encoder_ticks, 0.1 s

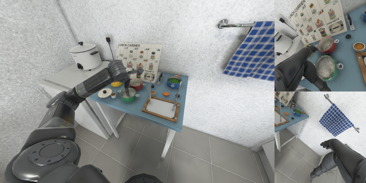R joints 121 79 -66 115 -81 95 -155, 394 -340 1102, 0 0 -100, 97 26 0, 96, tips 15 -12 123, 21 106 124, 4 106 125, -13 107 122, -28 104 102. L joints 56 66 -33 119 46 -102 70, 481 387 893, 1 -1 -100, -80 -60 0, 96, tips 15 30 112, 21 -123 112, 4 -124 113, -12 -125 110, -29 -120 89. Torso joints 190. Base. Head 34 35. Camera 142 49 1281, 59 46 -67, 55 -83 -9
3430,2943,1296,3359,1131,3133,287,96,15,-12,123,21,106,124,4,106,125,-13,107,122,-28,104,102,2684,2800,1669,3406,2572,893,2842,96,15,30,112,21,-123,112,4,-124,113,-12,-125,110,-29,-120,89,190,0,0,2048,2436,2442

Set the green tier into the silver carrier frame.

3430,2944,1296,3359,1131,3133,287,96,15,-12,123,21,106,124,4,106,125,-13,107,122,-28,104,102,2701,2775,1657,3392,2542,837,2885,96,15,30,112,21,-123,112,4,-125,113,-12,-125,110,-29,-121,89,191,0,0,2048,2436,2442
